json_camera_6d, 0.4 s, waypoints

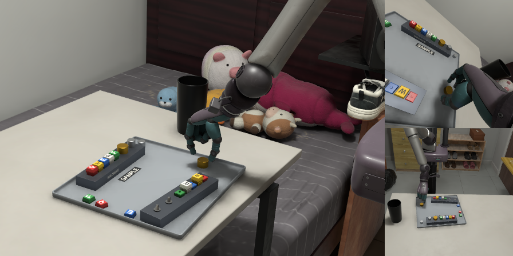R 23 59 1391, -5 91 40, -79 -28 54, 24, tips 15 20 124, 15 74 125, 6 43 74, -9 40 66, -21 39 59. Base. Camera 675, 5 -91 -41
{"arm": {"position": [0.023, 0.059, 1.391], "rotation": [-0.611, 0.294, -0.735, -0.790, -0.281, 0.545], "gripper": 0.024, "thumb": [0.015, 0.020, 0.124], "index": [0.015, 0.074, 0.125], "middle": [0.006, 0.043, 0.074], "ring": [-0.009, 0.040, 0.066], "little": [-0.021, 0.039, 0.059]}, "base": [0.000, 0.000, 0.000]}

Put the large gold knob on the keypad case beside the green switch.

{"arm": {"position": [0.026, 0.073, 1.428], "rotation": [-0.610, 0.295, -0.735, -0.791, -0.283, 0.543], "gripper": 0.024, "thumb": [0.015, 0.019, 0.124], "index": [0.015, 0.074, 0.125], "middle": [0.006, 0.043, 0.074], "ring": [-0.010, 0.040, 0.065], "little": [-0.021, 0.039, 0.060]}, "base": [0.000, 0.000, 0.000]}
